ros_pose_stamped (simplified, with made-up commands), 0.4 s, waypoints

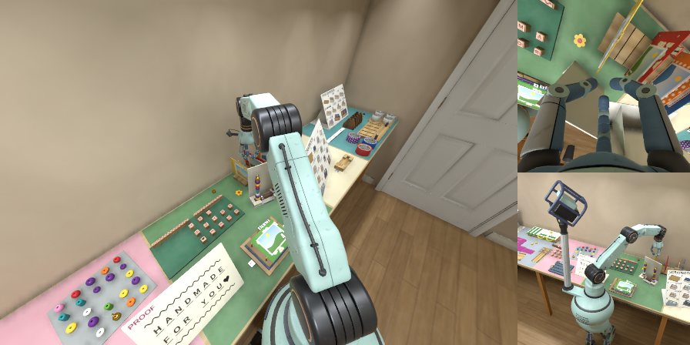R 547 -325 219, 0 -1 -100, 4 -100 1, 24, tips 0 -19 147, 16 9 147, -18 11 146. Base. Camera 28 149 741, 51 -54 -67, -73 -69 0
pose: {position: {x: 0.5469, y: -0.3253, z: 0.2193}, orientation: {x: 1.000, y: 0.018, z: 0.002, w: 0.003}}
gripper: {position: 0.0235}
thumb: {thumb_x: 0.0000, thumb_y: -0.0192, thumb_z: 0.1468}
index: {index_x: 0.0165, index_y: 0.0095, index_z: 0.1469}
middle: {middle_x: -0.0180, middle_y: 0.0108, middle_z: 0.1464}
base: {forward: 0.0000, left: 0.0000, turn_left: 0.000}

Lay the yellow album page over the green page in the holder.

pose: {position: {x: 0.5500, y: -0.3273, z: 0.1759}, orientation: {x: 1.000, y: 0.010, z: 0.002, w: 0.003}}
gripper: {position: 0.0182}
thumb: {thumb_x: 0.0000, thumb_y: -0.0164, thumb_z: 0.1463}
index: {index_x: 0.0146, index_y: 0.0088, index_z: 0.1469}
middle: {middle_x: -0.0151, middle_y: 0.0093, middle_z: 0.1463}
base: {forward: 0.0000, left: -0.0006, turn_left: 0.000}
